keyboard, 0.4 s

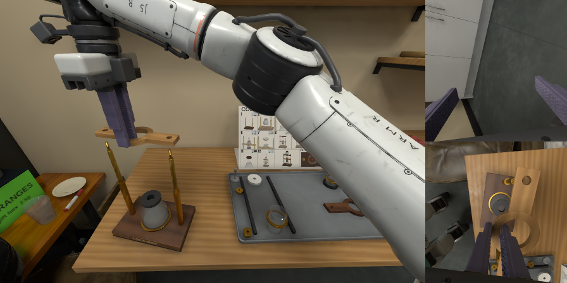R -188 172 313, 0 100 1, 20 -1 98, 15. L 186 779 -434, 85 50 17, -41 82 -40, 128. Base. Head -24 30. Camera 1381, 0 50 87, 100 0 0

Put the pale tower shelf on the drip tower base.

R> a1 f29 s9 l1 x15
